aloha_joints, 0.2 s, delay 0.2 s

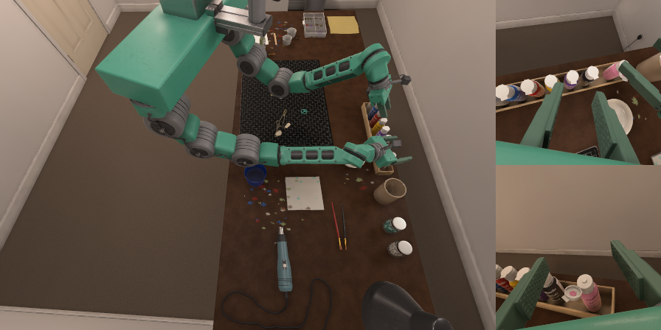R joints -17 27 32 41 -152 43 -52, 760 85 162, 73 61 -31, 64 -77 0, 86. L joints -2 29 20 82 143 118 -43, 671 206 198, 57 -6 -82, -11 -99 0, 39. Torso joints 300. Base. Camera 428 -550 948, -21 40 -89, 92 40 -4
[-0.028, 0.498, 0.349, 1.430, 2.497, 2.054, -0.752, 0.37, -0.289, 0.476, 0.559, 0.715, -2.652, 0.744, -0.905, 0.83, 0.300, 0.000, 0.000, 0.000]

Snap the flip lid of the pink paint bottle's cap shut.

[-0.028, 0.512, 0.345, 1.435, 2.486, 2.075, -0.763, 0.37, -0.289, 0.473, 0.575, 0.715, -2.666, 0.756, -0.895, 0.83, 0.284, 0.000, 0.000, 0.000]
